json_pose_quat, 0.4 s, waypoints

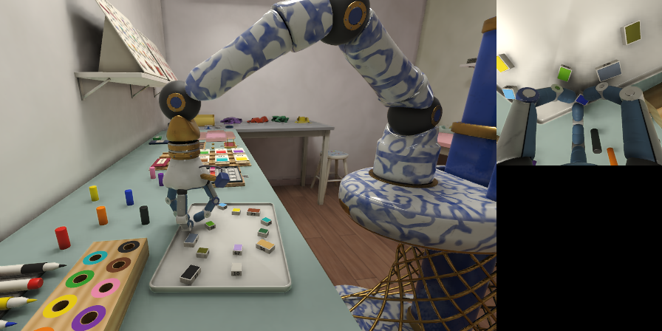R 608 137 14, 0 0 -100, 89 45 0, 15, tips 0 -14 131, 15 7 132, -15 6 133. Base. Camera 503 592 277, -4 -96 -29, -100 4 0
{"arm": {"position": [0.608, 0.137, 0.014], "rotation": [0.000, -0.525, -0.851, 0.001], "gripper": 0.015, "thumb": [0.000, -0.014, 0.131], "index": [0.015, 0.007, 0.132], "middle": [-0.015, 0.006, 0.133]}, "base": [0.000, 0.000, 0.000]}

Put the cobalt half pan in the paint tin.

{"arm": {"position": [0.596, 0.083, 0.047], "rotation": [0.000, -0.555, -0.832, 0.001], "gripper": 0.000, "thumb": [0.000, -0.014, 0.130], "index": [0.010, 0.006, 0.130], "middle": [-0.009, 0.005, 0.130]}}
